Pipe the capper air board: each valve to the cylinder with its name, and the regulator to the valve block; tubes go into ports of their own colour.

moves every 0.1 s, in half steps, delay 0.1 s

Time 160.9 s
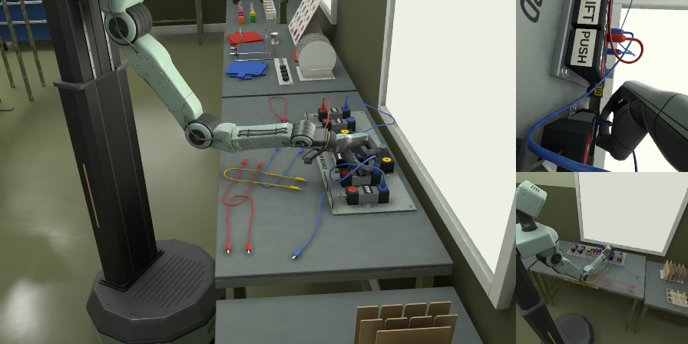C531 R587712605565553445571484569000t518544628i524567633m508554576r487552567e449689639

R504498503495500507500
hold
hold
R501496502
R501494502t505522488i505477484
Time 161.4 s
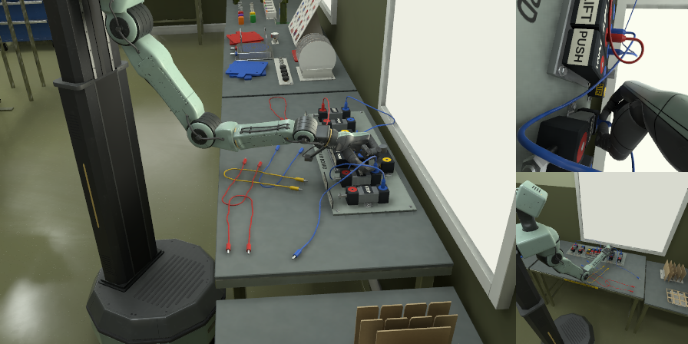C531 R587711605563554444571490570000t519543629i524566633m508554576r487552567e450689639

Rt502508496i502492495
R502494504t499500500i500501500
R500496500t499499500
Ri499502500
R502498499t499499499
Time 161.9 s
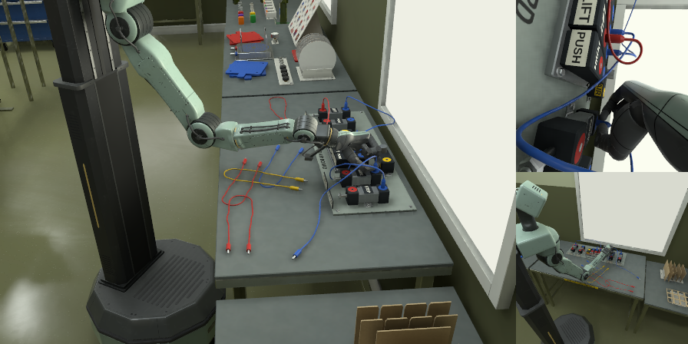C531 R587711606563554444571490570000t520542629i525567633m508554576r487552567e450689639

Rt500497499i500503500
Rt501494499i499508499m500499504r500499503
Rt502490501i499510498m500499508r500499506
Rt502494500i499506498m500498509r500499506
Rt502499500i500502499m500500507r500499507
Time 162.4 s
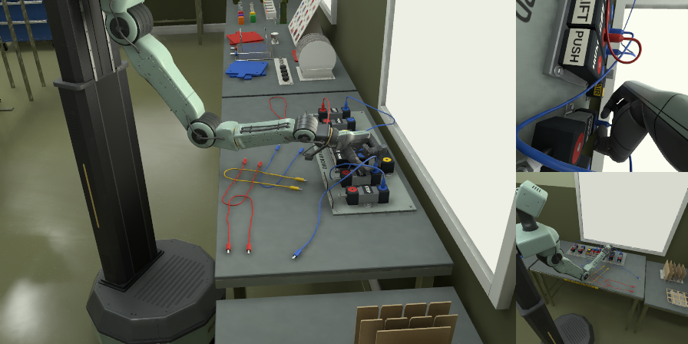C531 R588710606563554444571490570012t521533629i523576631m508552582r487550572e450689639

Rt501503500m500500505r500499506
Rt500503500m500501504r500498505
hold
R496498502
R486484512t500501500
